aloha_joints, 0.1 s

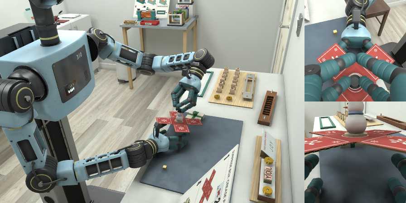R joints 1 7 -32 96 -105 36 -160, 447 108 838, 40 90 -17, 91 -41 0, 93, tips 19 -55 131, 19 55 131, -19 55 131, -19 -55 131. L joints 44 35 -31 85 101 -103 15, 461 135 949, -31 -71 -63, -92 40 1, 0, tips 19 8 129, 19 -7 129, -19 -13 131, -19 12 131. Torso joints 672. Base. Camera 655 -696 1489, -29 81 -51, 95 31 -6
[0.763, 0.615, -0.533, 1.478, 1.763, -1.797, 0.255, 0.00, 0.019, 0.008, 0.129, 0.019, -0.007, 0.129, -0.019, -0.013, 0.131, -0.019, 0.012, 0.131, 0.018, 0.120, -0.563, 1.678, -1.838, 0.622, -2.796, 0.83, 0.019, -0.055, 0.131, 0.019, 0.055, 0.131, -0.019, 0.055, 0.131, -0.019, -0.055, 0.131, 0.672, 0.000, 0.000, 0.000]

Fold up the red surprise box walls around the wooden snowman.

[0.764, 0.613, -0.535, 1.476, 1.764, -1.799, 0.254, 0.00, 0.019, 0.008, 0.129, 0.019, -0.007, 0.128, -0.019, -0.007, 0.128, -0.019, 0.007, 0.128, 0.071, 0.050, -0.589, 1.593, -1.883, 0.601, -2.782, 0.84, 0.019, -0.055, 0.131, 0.019, 0.055, 0.131, -0.019, 0.055, 0.131, -0.019, -0.055, 0.131, 0.672, 0.000, 0.000, 0.000]
